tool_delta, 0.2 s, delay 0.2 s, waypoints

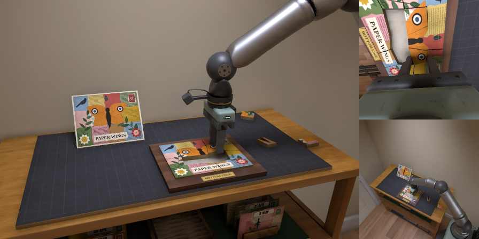R 109 404 756, 0 100 0, -27 0 96, 41. Base. Camera 449, 1 40 92, 100 -1 0

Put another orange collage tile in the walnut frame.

R500500498500500499505 B500500500
